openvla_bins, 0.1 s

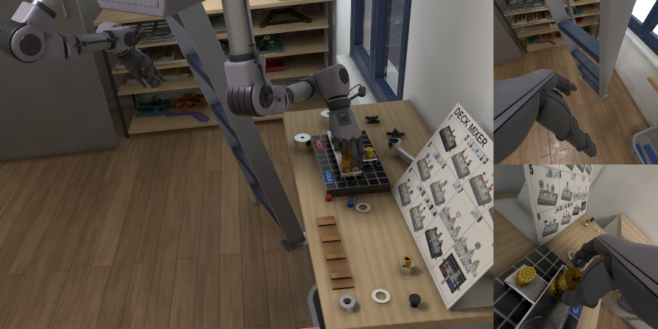R 295 -23 1371, 10 83 55, 18 53 -83, 57, tips 14 10 124, 24 81 125, 5 83 125, -12 42 61, -27 37 56. L -298 -275 1627, 56 79 24, 5 25 -97, 96, tips 15 12 123, 26 -105 124, 5 -106 125, -16 -106 122, -40 -102 103. Base. Camera 867, -10 -83 -56

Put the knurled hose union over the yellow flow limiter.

123 125 122 128 126 127 149 128 128 128 128 128 128 128 128 128 128 128 128 128 128 129 128 128 128 128 128 128 255 128 128 128 128 128 128 128 128 128 128 128 128 128 128 128 128 128 128
